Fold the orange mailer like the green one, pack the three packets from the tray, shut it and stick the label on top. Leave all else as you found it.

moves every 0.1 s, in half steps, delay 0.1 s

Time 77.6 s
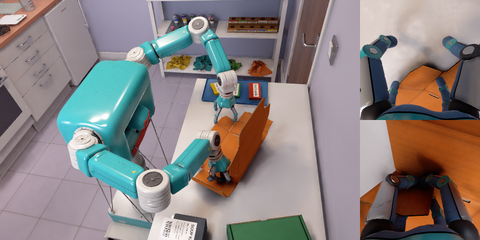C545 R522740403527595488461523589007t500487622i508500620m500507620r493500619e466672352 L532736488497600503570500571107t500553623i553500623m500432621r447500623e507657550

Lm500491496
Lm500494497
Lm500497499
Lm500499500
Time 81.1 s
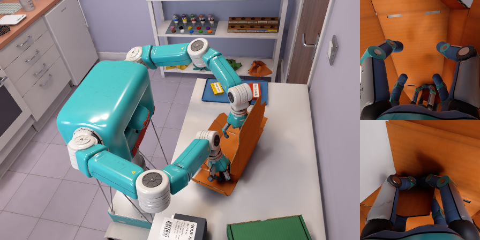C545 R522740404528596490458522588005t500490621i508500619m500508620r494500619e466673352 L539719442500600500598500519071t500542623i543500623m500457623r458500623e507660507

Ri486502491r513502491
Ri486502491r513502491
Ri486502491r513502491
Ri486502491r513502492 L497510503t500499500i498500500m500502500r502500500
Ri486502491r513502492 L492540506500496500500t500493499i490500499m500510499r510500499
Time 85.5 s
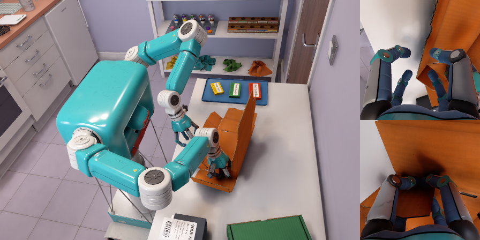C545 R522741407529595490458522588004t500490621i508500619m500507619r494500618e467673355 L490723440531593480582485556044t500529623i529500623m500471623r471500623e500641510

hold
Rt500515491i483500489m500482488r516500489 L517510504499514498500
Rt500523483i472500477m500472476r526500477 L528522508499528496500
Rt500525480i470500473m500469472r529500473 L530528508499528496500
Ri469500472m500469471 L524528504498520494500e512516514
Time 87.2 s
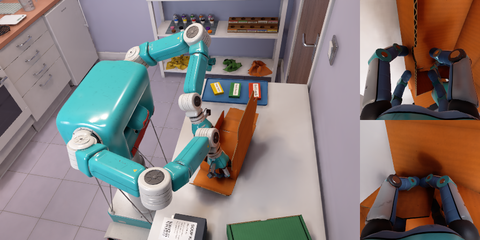C545 R522741408529595490459522588003t500490620i507500618m500507618r494500618e467674355 L511726435531591472590481539047t500529623i533500624m500469623r471500623e505648515

L506498498i494500499m500503500e497494497
L501498502500498500500i493500499m500504500
L486498514501500504500i492500499
L473494533503500510500i492500498m500505499
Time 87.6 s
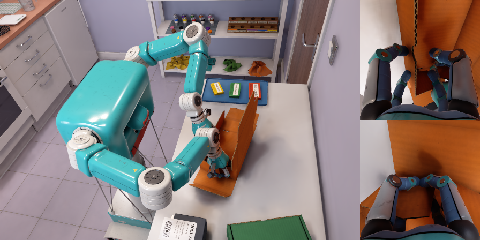C545 R522741408529595490459522589003t500490620i507500618m500507618r494500618e467674355 L510726435531591472590482540046t500529623i531500624m500469624r471500623e505647515

L479484556510498518500
L493474573514496523500t500502500i501500500m500498500r498500500
L512472583515492524500i504500501
L525478589515486524500t500503500i507500501m500495500r497500500
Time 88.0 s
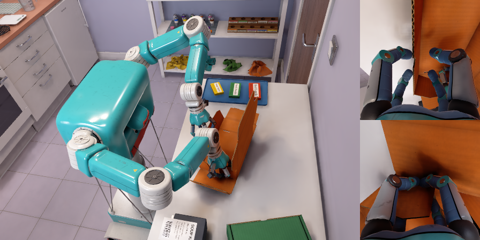C545 R522741408529595490459522589003t500490620i507500618m500507618r494500618e468674355 L507721451517597480591492541046t500530623i527500623m500471623r470500623e505644529

L534484594518482521500
L539488593519480520500t500503500i505500500m500496500r497500500
L540488589520478517500r497500500e490494550
L537490579517480514500i502500500
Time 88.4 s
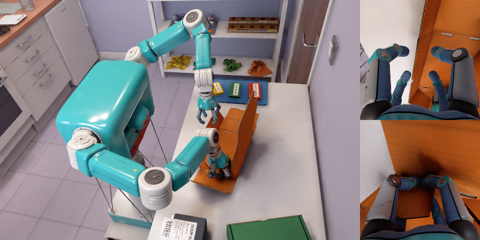C545 R522741408529595490459522589003t500490620i507500618m500507618r494500618e467674355 L514718472504600495584500554053t500533623i533500623m500467623r467500623e504644543

L523494546512488508500
L508498516i501500500
hold
hold
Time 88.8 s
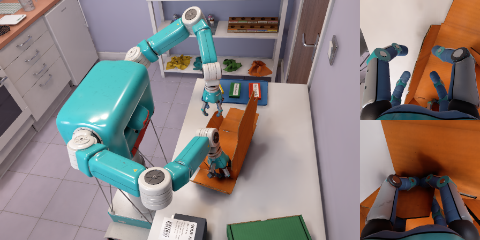C545 R522741408529595490459522589003t500490620i507500618m500507618r494500618e467674355 L517718478500600500581500558054t500534623i534500623m500466623r465500623e503644546

L514510535494496487500t500503500i503500500m500497500r497500500
L525520573487490475500t500504500i504500500m500496500
L526526588484488472500t500505500i505500500m500494500r495500500
L523526574487490475500m500496500r497500500
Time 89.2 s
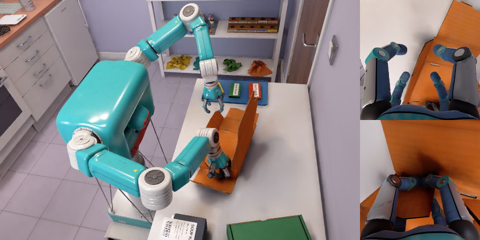C545 R522741408529595490459522589003t500490620i507500618m500507618r494500618e468674355 L520721488513599494578494562059t500537623i537500623m500464623r463500623e500644555

L516528544492492484500t500504500i504500500m500496500r496500500
L508530516494494492500i504500500m500496500r496500500
L505532503496496495500t500504500i504500500m500496500r496500500
L508532501t500503500i504500500m500496500r496500500
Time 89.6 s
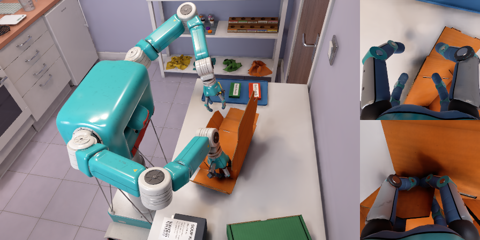C545 R522741408529595490459522589003t500490620i507500618m500507618r494500618e468674355 L523728497525596489573489567069t500541623i541500623m500459623r459500623e496648568

L525520492500498500500t500505500i504500500m500496500r495500500
L544504484501498504500i504500500m500496500e515502474
L551498480504500507500t500505500i505500500m500495500r495500500
L553498479505500509500
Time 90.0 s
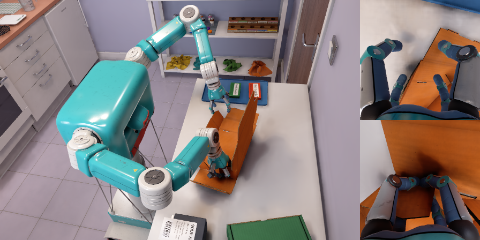C545 R522741408529595490459522589003t500490620i507500618m500507618r494500618e467674355 L529730495523597489573490568077t500546623i545500623m500455623r455500623e499650565

L553502476506500513500t500505500i506500500m500494500r494500500
L549504475508500516500i504500500m500495500r496500500
L544506471508502516500t500506500i506500500m500492500r494500500
L537508469508502516500t500504500i504500500m500494500r496500500
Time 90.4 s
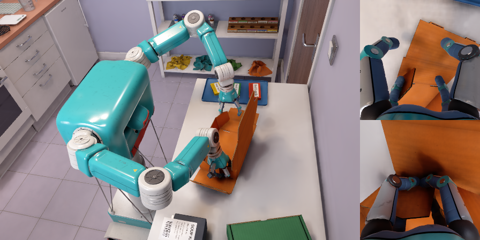C545 R522741408529595490459522589003t500490620i507500618m500507618r494500618e467674355 L540731489511599495574495567091t500551623i551500623m500447623r449500623e505653553

L528510468508504516500t500506500i506500500m500492500r494500500
L522510464507508515500t500503500i504500500r497500500
L512508464505514509500t500505500i506500500m500492499r494500500
L505506465503520503500t500503500i503500500m500495499r497500500
